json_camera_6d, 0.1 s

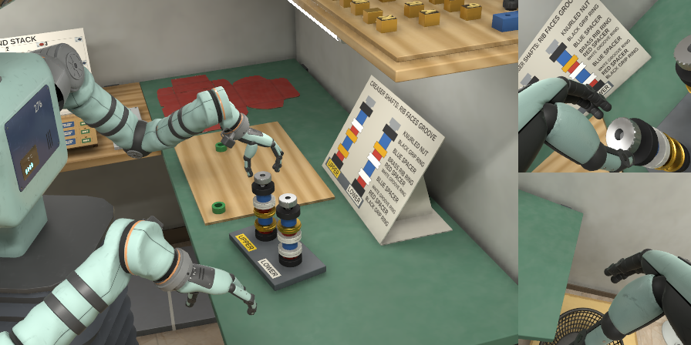R -63 211 1083, 10 65 76, 99 1 -13, 81, tips 13 -10 103, 18 89 104, 3 90 105. L 9 -7 1567, 6 87 49, -93 22 -28, 51, tips 13 -8 105, 20 -72 105, 5 -72 105. Base. Camera 1765, -6 -87 -49
{"right": {"position": [-0.063, 0.211, 1.083], "rotation": [0.094, -0.762, 0.640, 0.991, 0.010, -0.134], "gripper": 0.081, "thumb": [0.013, -0.010, 0.103], "index": [0.018, 0.089, 0.104], "middle": [0.003, 0.090, 0.105]}, "left": {"position": [0.009, -0.007, 1.567], "rotation": [0.355, 0.444, -0.823, -0.933, 0.224, -0.282], "gripper": 0.051, "thumb": [0.013, -0.008, 0.105], "index": [0.020, -0.072, 0.105], "middle": [0.005, -0.072, 0.105]}, "base": [0.000, 0.000, 0.000]}

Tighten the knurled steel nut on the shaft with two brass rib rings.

{"right": {"position": [-0.063, 0.210, 1.084], "rotation": [0.094, -0.762, 0.641, 0.991, 0.010, -0.133], "gripper": 0.081, "thumb": [0.013, -0.010, 0.103], "index": [0.018, 0.089, 0.104], "middle": [0.003, 0.090, 0.105]}, "left": {"position": [0.010, 0.005, 1.575], "rotation": [0.363, 0.436, -0.823, -0.930, 0.223, -0.292], "gripper": 0.049, "thumb": [0.013, -0.007, 0.105], "index": [0.020, -0.071, 0.105], "middle": [0.005, -0.071, 0.105]}, "base": [0.000, 0.000, 0.000]}
